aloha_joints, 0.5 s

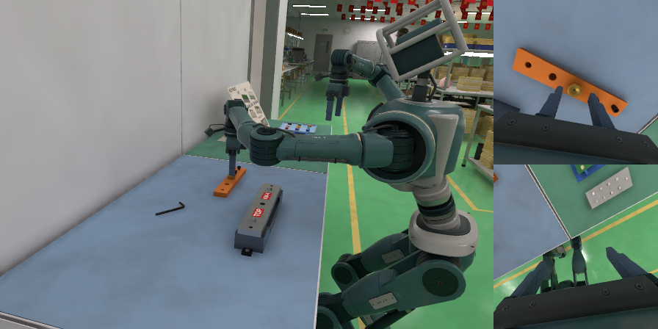R joints 128 50 -92 121 -55 100 -106, 317 -178 227, 0 0 -100, 0 -100 0, 110. L joints 86 28 -79 75 -96 98 -103, 552 160 52, 0 1 -100, 51 -86 -1, 48. Torso joints 263. Base. Camera -30 1109 458, 46 -83 -33, -86 -50 5
[1.495, 0.497, -1.374, 1.317, -1.681, 1.713, -1.804, 0.44, 2.238, 0.878, -1.606, 2.111, -0.953, 1.752, -1.858, 1.00, 0.263, 0.000, 0.000, 0.000]

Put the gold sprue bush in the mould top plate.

[1.469, 0.503, -1.388, 1.315, -1.698, 1.688, -1.812, 0.09, 2.238, 0.878, -1.606, 2.111, -0.953, 1.752, -1.858, 1.00, 0.263, 0.000, 0.000, 0.000]
